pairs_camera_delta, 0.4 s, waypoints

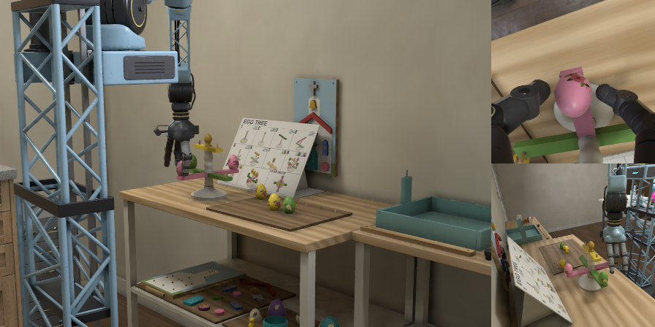R -230 15 2380, 1 98 17, -36 -16 92, 52, tips 0 -39 176, 30 107 170, 0 37 178, -30 109 169. Camera 527, -1 -99 -16

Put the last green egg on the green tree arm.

position x=+5 y=-45 z=-11 rotation rx=+0.0 ry=-0.5 rz=-0.1 grip=+2 thumb thumb_x=+0 thumb_y=-1 thumb_z=+0 index index_x=+0 index_y=+17 index_z=-12 middle middle_x=+0 middle_y=+1 middle_z=+0 ring ring_x=+0 ring_y=+15 ring_z=-12
